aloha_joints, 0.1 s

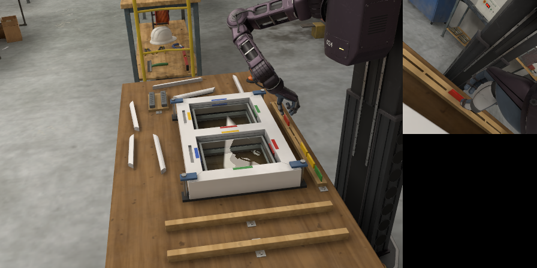R joints 68 47 -112 126 93 -67 -92, 215 -121 900, 0 0 -100, -97 26 0, 19, tips 13 24 105, 20 55 106, 5 55 106, -8 34 55, -17 33 50. Torso joints 768. Base. Camera 992 1082 1675, -29 -80 -52, -93 37 -5
[1.189, 0.825, -1.953, 2.192, 1.627, -1.164, -1.611, 0.24, 0.013, 0.024, 0.105, 0.020, 0.055, 0.106, 0.005, 0.055, 0.106, -0.008, 0.034, 0.055, -0.017, 0.033, 0.050, 0.768, 0.000, 0.000, 0.000]

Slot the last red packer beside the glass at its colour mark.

[1.171, 0.814, -1.958, 2.169, 1.614, -1.153, -1.619, 0.23, 0.013, 0.024, 0.105, 0.020, 0.055, 0.105, 0.005, 0.055, 0.106, -0.008, 0.034, 0.055, -0.017, 0.033, 0.050, 0.768, 0.000, 0.000, 0.000]
